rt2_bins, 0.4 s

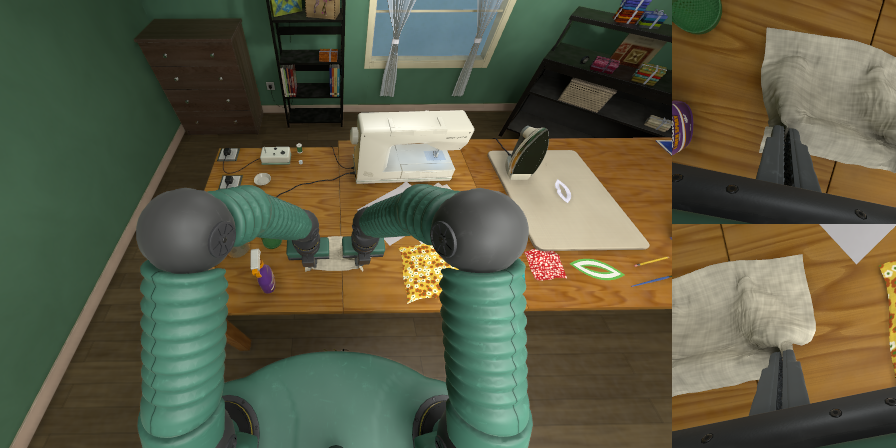R 484 -73 844, 14 0 -99, 4 -100 0, 2. L 478 74 844, 14 0 -99, 4 -100 0, 4. Base. Head 0 55. Camera 106 0 1588, 57 0 -82, 0 -100 0

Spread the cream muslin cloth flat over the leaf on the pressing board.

0 136 128 190 128 128 128 247 136 129 191 128 129 126 248 128 128 128 128 128
